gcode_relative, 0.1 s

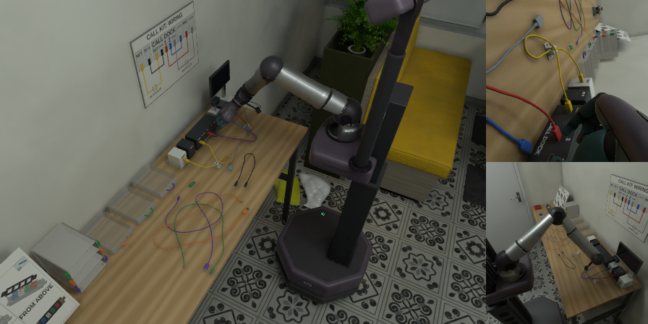R 649 37 904, 61 10 -79, -12 99 3, 18, tips 15 22 125, 15 68 126, 7 43 74, -10 40 66, -21 39 60. Base. Camera -123 1251 2112, 32 -62 -72, -88 -47 0

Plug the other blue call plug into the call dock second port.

G91 G1 X2.7 Y0.0 Z-2.9 A-0.2 B0.6 C1.0 S6.1
M100 (thumb) 1.0 13.5 -2.0
M100 (index) 2.1 -12.8 -3.0
M100 (middle) 0.0 0.0 -1.1
M100 (ring) 0.0 1.1 -2.0
M100 (little) -0.4 0.9 -2.1
